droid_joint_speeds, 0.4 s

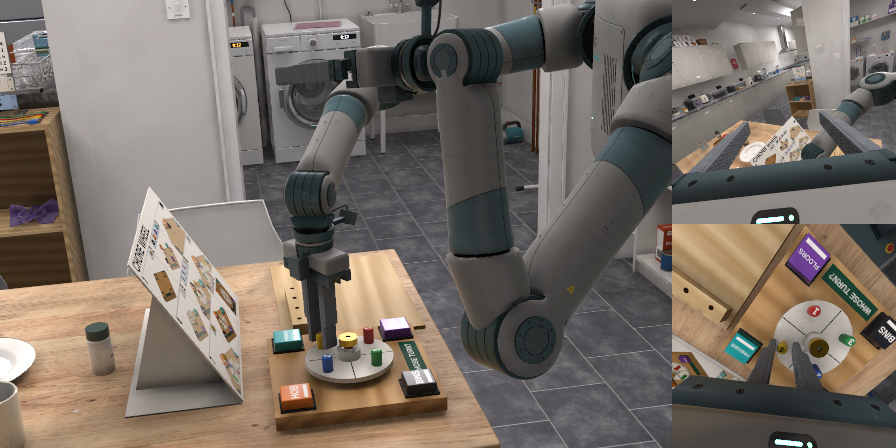R joints 84 -1 -112 72 91 -67 34, 612 88 67, -1 0 -100, -65 76 1, 30. L joints 40 27 12 137 -108 87 0, 573 207 539, 70 -70 -14, -71 -70 -11, 128. Torso joints 752. Base. Camera 484 1402 738, 7 -94 -33, -100 -5 -6

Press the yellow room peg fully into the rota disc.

[0.00, 0.00, 0.00, -0.01, 0.00, 0.00, -0.01, 0.77, 0.00, 0.00, 0.00, 0.00, 0.00, 0.00, 0.00, 0.00, 0.000, 0.000, 0.000, 0.000]
